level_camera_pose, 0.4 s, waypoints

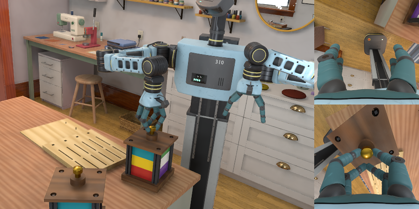R 15 505 1080, 0 100 -1, -83 -1 -56, 19, tips 19 -17 130, 19 18 131, -19 4 126, -19 -5 127. L 347 435 1088, 0 100 0, -96 0 29, 112, tips 19 66 131, 19 -66 131, -19 -66 131, -19 66 131. Base. Camera 712, 3 36 93, 100 -8 0
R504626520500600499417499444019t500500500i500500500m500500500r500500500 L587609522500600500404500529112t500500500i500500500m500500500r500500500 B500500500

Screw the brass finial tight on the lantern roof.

R508626521500600500407500538004t500530484i500455468m500470476r500531476
